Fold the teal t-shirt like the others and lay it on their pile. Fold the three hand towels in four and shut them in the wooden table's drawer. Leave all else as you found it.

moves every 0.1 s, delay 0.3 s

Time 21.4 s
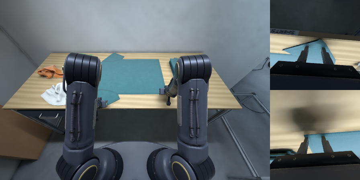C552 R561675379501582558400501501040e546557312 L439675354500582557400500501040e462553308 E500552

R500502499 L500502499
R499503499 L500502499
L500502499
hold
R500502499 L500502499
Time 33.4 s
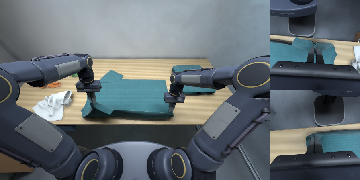C552 R558653324499594466400499501003e577545289 L441627325500594466400500501004e427537276 E500552

R501499485 L500500485 B515500500
R500500485 L500500485 B514500500
R500500486 L501499486 B513500500
R501499487 L501499487 B512501500
R501499488 L500500488 B511501500
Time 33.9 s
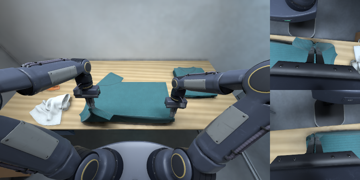C552 R558653315499594466400499501003e577542283 L441627317500594466400500501004e425536269 E500552

R500499489 L499499490 B510500500
R500499490 L500499490 B509500500
R500500492 L501499491 B508500500
R500500493 L500500492 B507500500
R500499493 L500499494 B506500500
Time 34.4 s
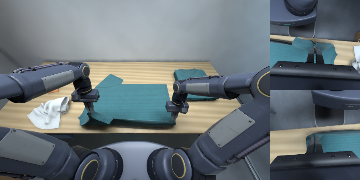C552 R558653309499594466400500501003e578541279 L442627310500594466400500501004e424536263 E500552

R500499495 L501499495 B504500500
R500500496 B503500500
R500500497 L500500497
hold
hold
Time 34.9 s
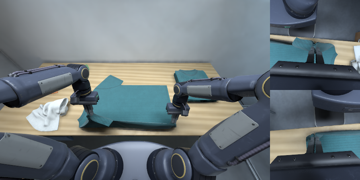C552 R558653306499594465400499501003e578540277 L442627307500594466400500501004e423536260 E500552

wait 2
E500501
E500515
E500535
E500548
E500542
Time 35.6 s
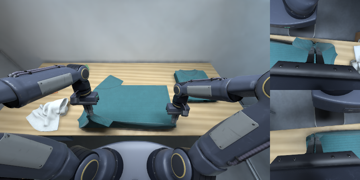C552 R558653305499594465400499501003e578540277 L442627307500594466400500501004e422536260 E500552

hold
hold
hold
hold
hold
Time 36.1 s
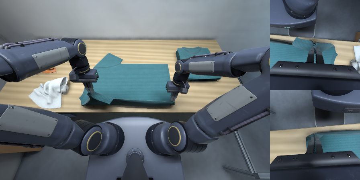C563 R558650308499594465400499501003e578536280 L442624310500594466400500501004e423532263 E500563

hold
R500500501499500500500 L500501504499500500500
R500502504498500500500 L500504509498500500500
R500503508497500500500 L500507516496500500500
R500504510495500500500 L499508522495500500500
R500504512495500500500 L499509525495500500500
R500504512495500500500 L500509525495500500500
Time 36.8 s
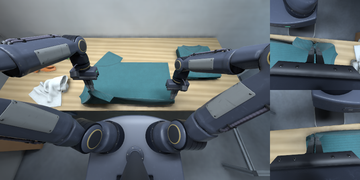C563 R558650309499593464400499501003e578537282 L442625312500593464400500501004e424532267 E500563

R500504511495500499500 L500509523495500500500
R500504511495500499500 L500509523496500500500
R500505511495500500500 L499511523495500501500
R500505510495500500500 L500512523495500501500
R500506510495500500500 L500514521495500500500
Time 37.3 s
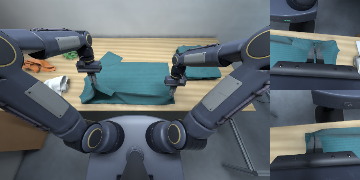C564 R558652315499590456400499501003e577542292 L442629323500590456400500501004e429535285 E500563

R500507509495500500500 L500515519495500500500
R500508508495500500500 L500517519495500500500
R500508508495500500500 L500518519495500500500
R500507508495500500500 L500518518495500500500
R500508508494500500500 L500519518495500500500
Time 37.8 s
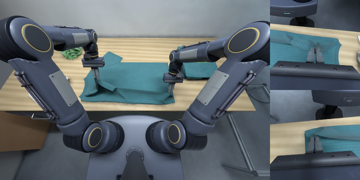C564 R558656321499585447400500501003e576548303 L442637337499584446400500501004e433544303 E500563

R500508508495500500500 L500519518495500500500
R500508507495500500500 L500519517495500500500
R500508506495500500500 L499521514496500500500
R500509505496500500500 L499522513496500500500
R500509504497500500500 L500523512497500500500
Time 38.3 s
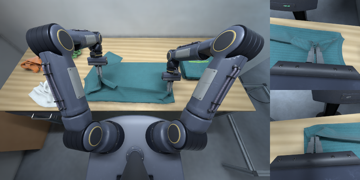C564 R558660326499579439400500501003e575556312 L442646346499579439400500501004e437557318 E500563

R500510503497500500500 L500525510497500500500
R500509503497500500500 L500525509497500500500
R500509502497500500500 L500524509497500500500
R500507502497500500500 L500519507498500500500
R500505501 L500513504498500500500
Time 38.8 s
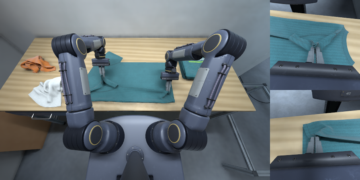C564 R558665329499574433400500501003e573563318 L442659354499574432400500501004e439572329 E500563

L500506501
hold
hold
hold
R500499500500500500537 L500499499501500500536
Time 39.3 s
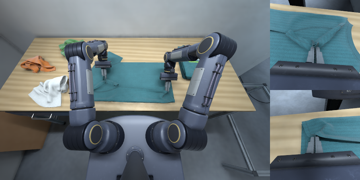C564 R558669330499571430400500501003e573567322 L442668358500570429400500501004e440583334 E500563

hold
R500500499
hold
hold
hold
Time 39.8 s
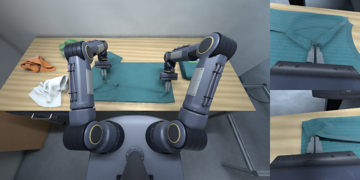C564 R558668330499571430400500501003e573567322 L442668358500571430400500501010e440583334 E500563

R500499499
hold
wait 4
R500494504501500500500 L500494504501501500500
R500488510503500500500 L500488510502501500500
R500484518506500500500 L500484517506500500500
